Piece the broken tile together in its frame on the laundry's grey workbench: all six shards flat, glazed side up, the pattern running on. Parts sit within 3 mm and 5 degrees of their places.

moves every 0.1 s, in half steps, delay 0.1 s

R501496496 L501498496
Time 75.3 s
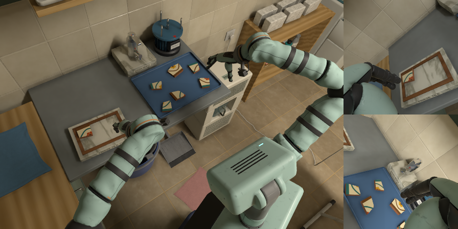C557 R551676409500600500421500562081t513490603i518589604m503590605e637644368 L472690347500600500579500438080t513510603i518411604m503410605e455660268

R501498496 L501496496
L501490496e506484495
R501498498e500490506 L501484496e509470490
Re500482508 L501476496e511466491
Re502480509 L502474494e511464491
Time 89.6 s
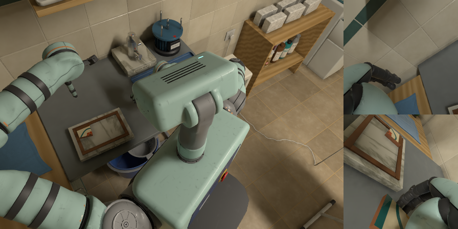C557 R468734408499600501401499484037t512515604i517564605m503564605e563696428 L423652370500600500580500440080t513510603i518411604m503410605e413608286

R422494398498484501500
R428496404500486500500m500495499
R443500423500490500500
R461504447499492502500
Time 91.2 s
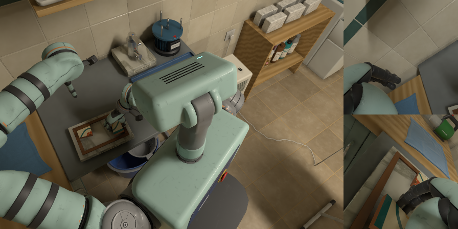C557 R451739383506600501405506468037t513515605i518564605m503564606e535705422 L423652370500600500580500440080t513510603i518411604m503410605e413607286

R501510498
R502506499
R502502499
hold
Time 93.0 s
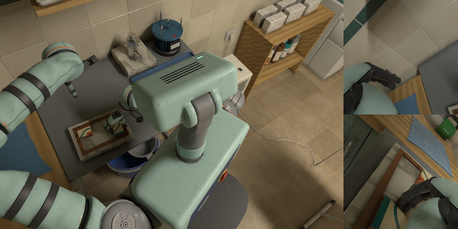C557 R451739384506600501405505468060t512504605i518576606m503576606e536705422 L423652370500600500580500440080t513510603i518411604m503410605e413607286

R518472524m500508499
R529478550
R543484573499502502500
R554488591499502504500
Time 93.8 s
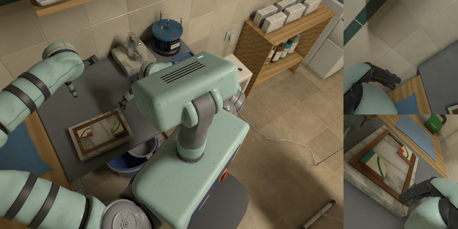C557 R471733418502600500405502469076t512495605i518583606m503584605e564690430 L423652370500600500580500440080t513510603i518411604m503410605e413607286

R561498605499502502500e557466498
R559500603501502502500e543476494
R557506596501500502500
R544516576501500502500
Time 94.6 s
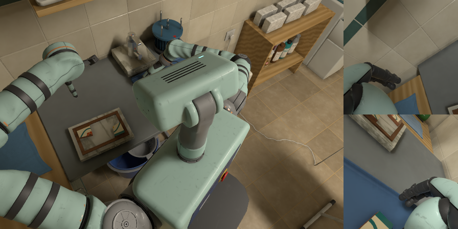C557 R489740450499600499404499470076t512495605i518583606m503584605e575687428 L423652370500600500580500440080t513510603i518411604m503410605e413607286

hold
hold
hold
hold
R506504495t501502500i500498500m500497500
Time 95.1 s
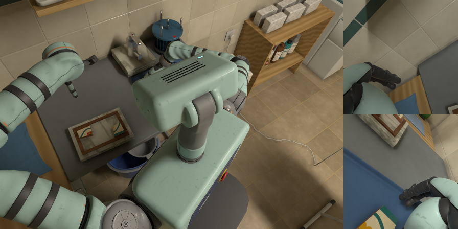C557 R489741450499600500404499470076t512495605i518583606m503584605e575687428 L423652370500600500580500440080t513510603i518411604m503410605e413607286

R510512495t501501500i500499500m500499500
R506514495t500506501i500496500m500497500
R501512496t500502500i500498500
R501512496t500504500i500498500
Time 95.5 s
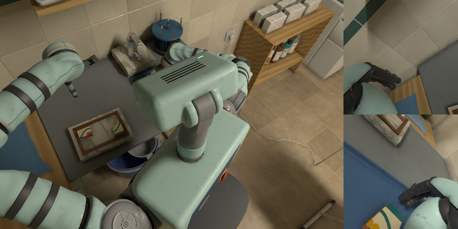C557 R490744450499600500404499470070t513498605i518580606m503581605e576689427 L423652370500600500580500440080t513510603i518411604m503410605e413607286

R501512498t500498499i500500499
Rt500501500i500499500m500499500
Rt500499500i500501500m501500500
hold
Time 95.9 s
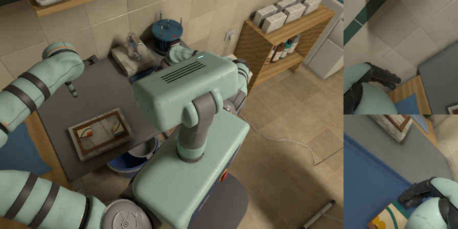C557 R490747450499600500404499470069t513499605i518580605m504580605e575690426 L423652370500600500580500440080t513510603i518411604m503410605e413607286

hold
R501500496t500501500i500498500m500497500
Rt500507500i500492500m500491500
Rt500510500i500489500m500488500
R501498498t500509499i500491500m500495500
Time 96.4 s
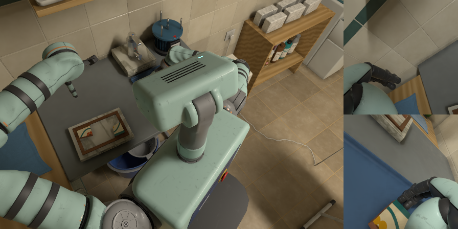C557 R490747450499600500404499470056t513504605i518573606m504572605e575690426 L423652370500600500580500440080t513510603i518411604m503410605e413607286

Rt500502500m500495500
Ri500499500m500499500
Rt500506500i500496500m500497500
R501494498t500513500i500493500m500497500
R501484498t500514499m500496499
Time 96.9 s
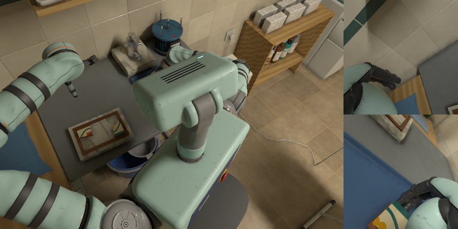C557 R490747450499600500404499470052t513506605i518570606m504570605e575690426 L423652370500600500580500440080t513510603i518411604m503410605e413607286

R497470495t501514499i500491499m500494499
R491456483499492502500m500493499
R482446470499480502500
R464454444500462500500t501514499i499492499
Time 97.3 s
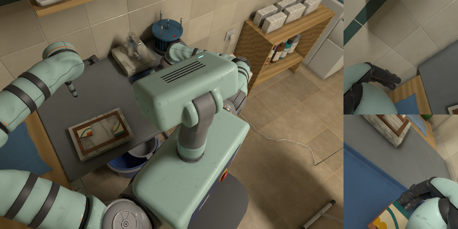C557 R489740448498600500406498466051t513506605i518569605m504570605e575686428 L423652370500600500580500440080t513510603i518411604m503410605e413607286

R447468418500442500500
R432480399500428500500
R423486386498420499500
R420488381498416499500
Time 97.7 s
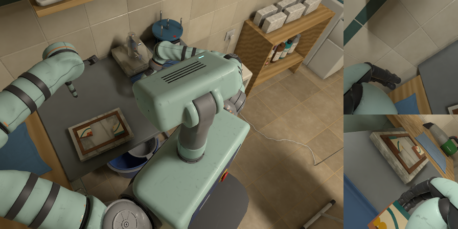C557 R474735426499600499437498422051t513506605i517569605m504569605e558689432 L423652370500600500580500440080t513510603i518411604m503410605e413607286

R419490378500414500500
R419492378500416500500
R420494381500416500500
R424496384500418500500
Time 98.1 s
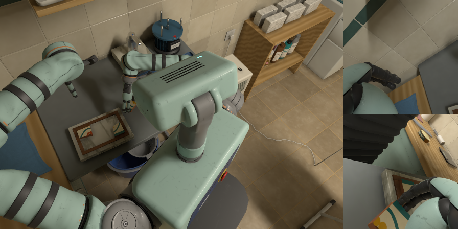C557 R456734400500600498498498400051t513506605i517569605m504569605e525691429 L423652370500600500580500440080t513510603i518411604m503410605e413607286

R428498389500424500500
R444502413499440502500
R464506439499460502500
R481510465499476502500
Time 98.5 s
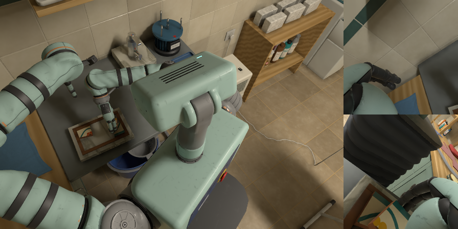C557 R442735381501600498544498410051t513506605i517569605m504569605e500689416 L422652369500600500580500440080t513510603i518411604m503410605e413607286

R492510483499488502500
R500504494
hold
hold
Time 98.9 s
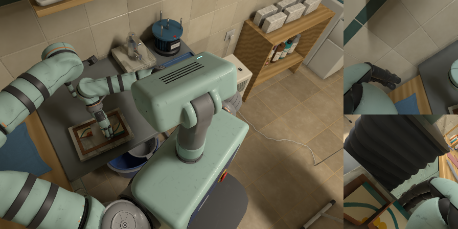C557 R441737378501600498549498413051t513506605i517569605m504569605e497690413 L423652370500600500580500440080t513510603i518411604m503410605e413607286

hold
R502502499498500501500
R504508501495502503500
R504510501
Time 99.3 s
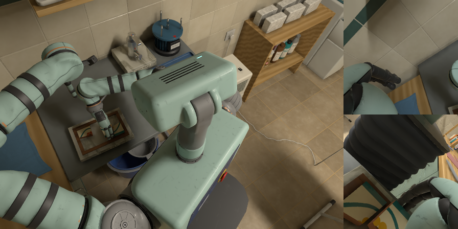C557 R441738378500600497549497413051t513506605i517569605m504569605e498691413 L423652370500600500580500440080t513510603i518411604m503410605e413607286

R504514501
R504512499
R502506499t499514499m500495499
hold
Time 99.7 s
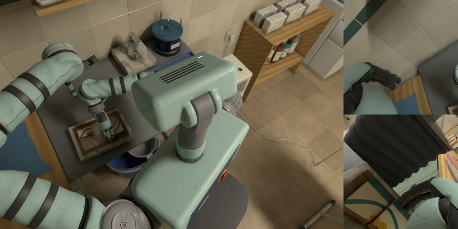C557 R442741379500600496548496412051t513506605i517569605m504570605e499692412 L423652370500600500580500440080t513510603i518411604m503410605e413607286

R502498499
hold
hold
hold
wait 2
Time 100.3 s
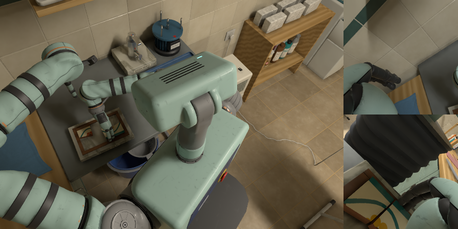C557 R442741379500600496548496412051t512506605i517569605m504570605e499693412 L423652370500600500580500440080t513510603i518411604m503410605e413607286

hold
Rt502514499m500494499
R504496499
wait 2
R502498499t500507500i500496500m500497500e498508493
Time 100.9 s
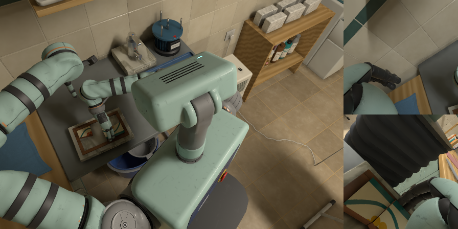C557 R442741379500600496548496412051t513506605i517569605m504570605e499693412 L423652370500600500580500440080t513510603i518411604m503410605e413607286

R502500499t499500500i500499500m500500501e498508493
Rt500499500i500501500m500501500
Rt500499500i500502500m500502500
Rt500499500i500503500m500503500
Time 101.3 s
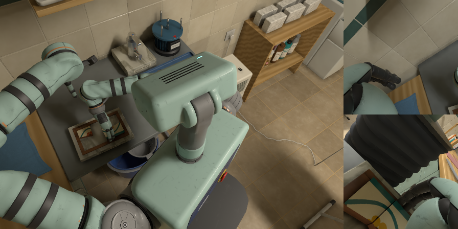C557 R442742379500600496548496412055t513504605i517571605m504571605e499694412 L423652370500600500580500440080t513510603i518411604m503410605e413607286

Rt500498500i500503500m500503500
Rt500497500i500503500m500505500
hold
R501494498i500503500m500503500
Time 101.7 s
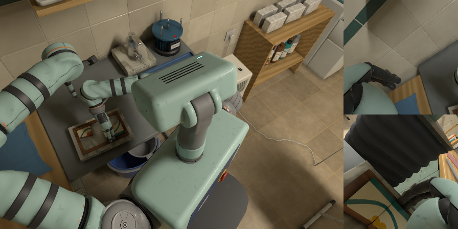C557 R442742379500600496548496412061t513501605i518574605m504576605e499694412 L423652370500600500580500440080t513510603i518411604m503410605e413607286

R502484499t500494500i500509500m500507500
R504472501t500489499i500513499m500512500
R507470506500510500500i500511499m500511500
R514472517500524500500
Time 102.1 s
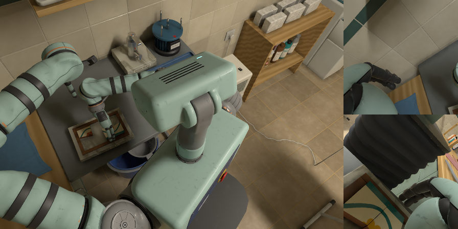C557 R443736380499600496543497410081t513491604i518588604m504588606e500692414 L423652369500600500580500440080t513510603i518411604m503410605e413607286

R526478533500544500500
R536484548500564500500
R547490560500582500500
R553494568500594500500
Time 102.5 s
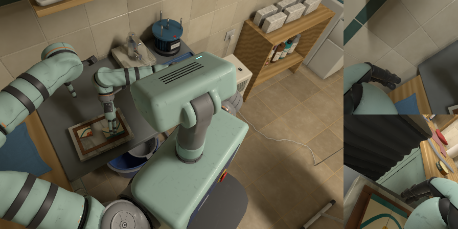C557 R451734391497600498490498401081t513490603i518589604m504589606e519694425 L423652370500600500580500440080t513510603i518411604m503410605e413607286

R552494570498596499500e633518529
R552496570498596499500e629512515
R551498569501598498500e623500507
R551496569501598498500e615492500
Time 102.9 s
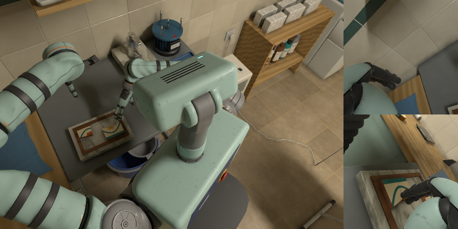C557 R461733405497600499431498428081t513490603i518589604m504589606e549696429 L423652370500600500580500440080t513510603i518411604m503410605e413607286

R551496567500596500500e602490493
R551498567500596500500e590492485
R551498569501596498500e573498480
R549500569501596498500e557506477
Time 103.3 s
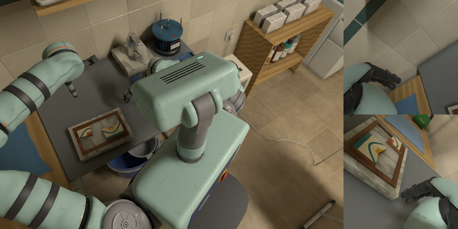C557 R473733421498600501400498495081t513490603i518589604m504589606e569694427 L423652370500600500580500440080t513510603i518411604m503410605e413608286

R549498569502598499500e541514475
R549498569502598499500e526522474
R549498569501598498500e509528478
R551500569501600498500
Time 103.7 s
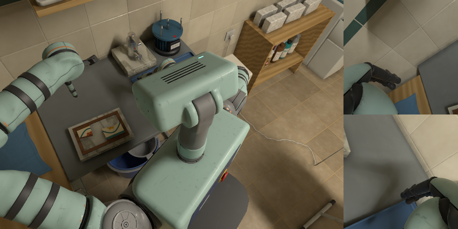C557 R485733439499600501430499571081t513490603i518589604m504589606e576698421 L423652370500600500580500440080t513510603i518411604m503410605e413608286

R551500569501600498500
R551498569501598498500
R551498569501598498500
R551500569501600496500
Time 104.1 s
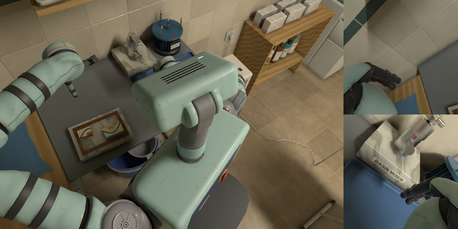C557 R497733455499600501498499600081t513490603i518589604m504589606e571705418 L423652370500600500580500440080t513510603i518411604m503410605e413608286

R549498569501598496500
R549498569501598496500
R547502566501596498500e380552461
R543508561501588498500e366538460
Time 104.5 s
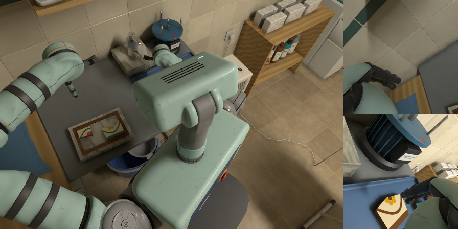C557 R508733472498600501567501574081t513490603i518589604m504589606e551716412 L423652370500600500580500440080t513510603i518411604m503410605e413608286

R534520541499570496500e394514477
R522528525499548496500e435498493
R511530514501528496500e467496499
R503530503501512496500e486498498
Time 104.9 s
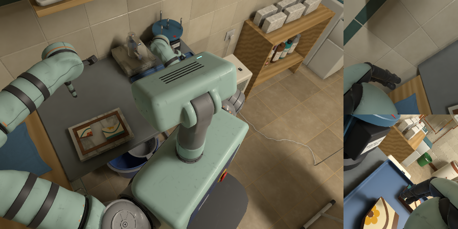C557 R513740478500600501588499548081t513490603i518589604m504589606e535718409 L423652370500600500580500440080t513510603i518411604m503410605e413607286

R501518498e494500498
R499504496500500500500
R497498495
hold
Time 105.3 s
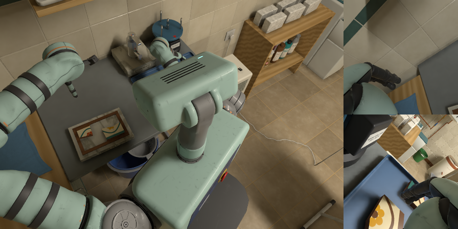C557 R513741478501600501588499547081t513490603i518589604m504589606e535718408 L423652370500600500580500440080t513510603i518411604m503410605e413607286

hold
hold
R499496496
hold
R499496496
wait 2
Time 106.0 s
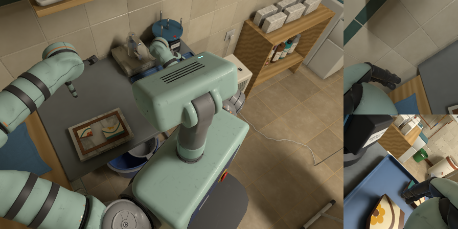C557 R512741478501600501588499548081t513490603i518589604m504589606e534718408 L423652370500600500580500440080t513510603i518411604m503410605e413607286

hold
R506504495500498500500
R510512495501498498500
R509512497e506504495
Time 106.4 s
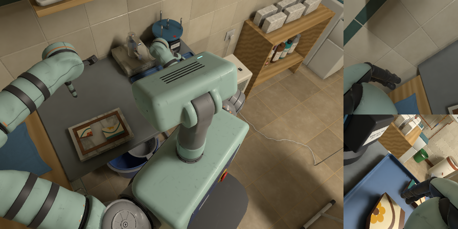C557 R514743477502600501587498548081t513490603i518589604m504589606e536719407 L423652370500600500580500440080t513510603i518411604m503410605e413607286

R505512497e499502496
R501512498e501502498
R499510498
R501506498
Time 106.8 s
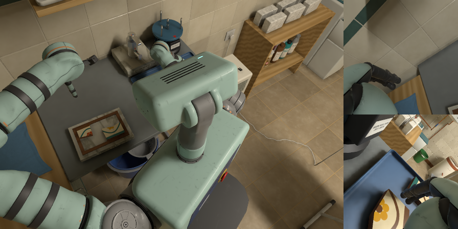C557 R514746477502600501588498548081t513490603i518589604m504589606e536719407 L423652370500600500580500440080t513510603i518411604m503410605e413608286

hold
R501496496
hold
Rt500502501i500497501m500498500
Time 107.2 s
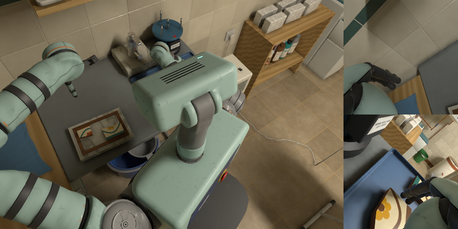C557 R514747477501600501588498548081t513490603i518589604m504589606e536719406 L423652370500600500580500440080t513510603i518411604m503410605e413608286

R501498498t500507501i500492501m500492500
R501500498t500504501i500495501m500500499
Rt500506502i500497501m500499500
Rt500510502i500496501m500499500
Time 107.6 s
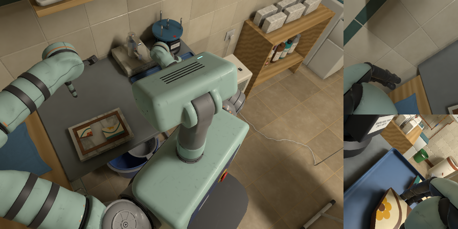C557 R514747477501600501588498548078t513494604i518584606m504586605e537719406 L423652370500600500580500440080t513510603i518411604m503410605e413608286

Rt500513503i500492502m500496501
hold
Rt501512502i500490501m500496500
R502496499
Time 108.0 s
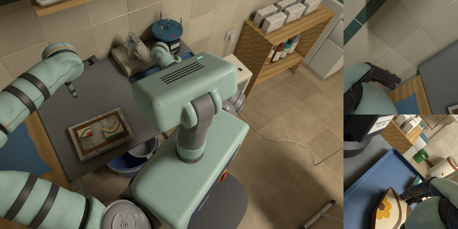C557 R514747477501600501588498548074t512496605i518583606m504584606e537719406 L423652370500600500580500440080t513510603i518411604m503410605e413608286

R501486498
R499470496500498500500t500512502
R491454487500490500500e479504487
R479446473500476500500
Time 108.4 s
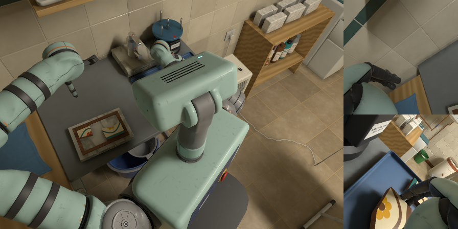C557 R513742476501600501586499551074t513496605i518582606m504583605e534720405 L423652370500600500580500440080t513510603i518411604m503410605e413608286

R459454448500456500500
R442468429500436500500
R428478412500418500500e548520472
R417484400500406500500e562512487
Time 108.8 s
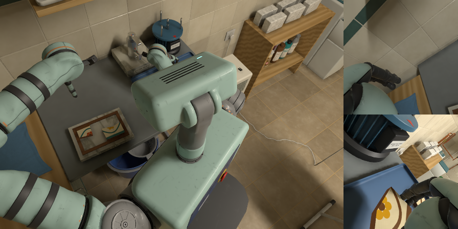C557 R498734459501600502545498589074t513496605i518582606m504583605e539724398 L423652370500600500580500440080t513510603i518411604m503410605e413607286

R414490395498402499500e562502504
R414496395496402499500e555492520
R412496395496402501500e544480534
R414498395496402501500e529472544
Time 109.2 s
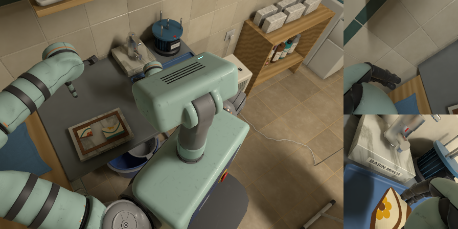C557 R481733439501600502481498598074t513496605i518582606m504583605e551723401 L423652370500600500580500440080t513510603i518411604m503410605e413607286

R414498395498400501500
R414498395498400501500
R415496394496402501500
R414496395496402501500
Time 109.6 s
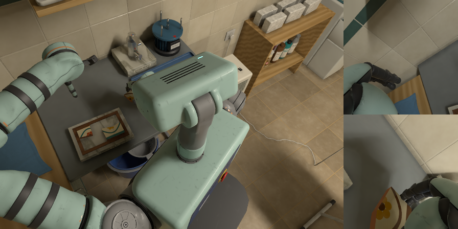C557 R459733414500600502414500550074t512496605i518582606m504583605e549717411 L423652370500600500580500440080t513510603i518411604m503410605e413607286

R413498397498402501500
R420502403498408501500
R437506423496428501500t501511502i499491502
R457508448495450503500
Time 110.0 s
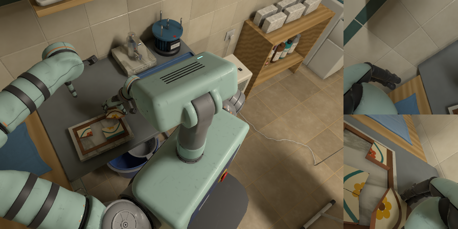C557 R443735395500600501400500491074t513496605i518582606m504583605e536712415 L423652370500600500580500440080t513510603i518411604m503410605e413607286

R476510470497470503500
R490510485498486501500
R498506493
hold
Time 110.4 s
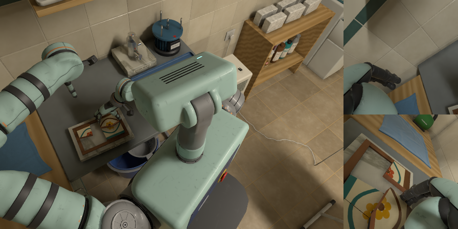C557 R441737392499600500402499481074t513496605i517582606m504583605e532712415 L423652370500600500580500440080t513510603i518411604m503410605e413607286

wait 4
R502496499
hold
R502496501
hold
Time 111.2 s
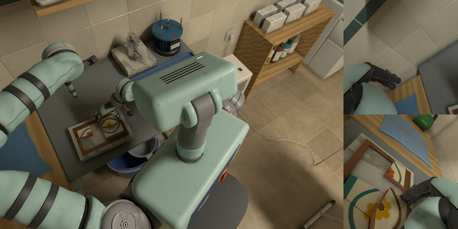C557 R441737392499600499402499482074t513496605i517582606m504583605e533712415 L423652370500600500580500440080t513510603i518411604m503410605e413607286

hold
R499498502501498498500
R498498508501496496500
R498500506
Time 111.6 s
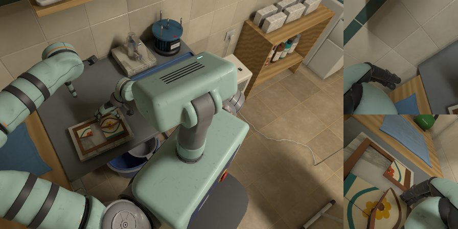C557 R440737394501600500402501480074t513496605i517582606m504583605e532711416 L423652370500600500580500440080t513510603i518411604m503410605e413607286

R500504500501500498500
R502508494t499511502
R502510492
R502510494
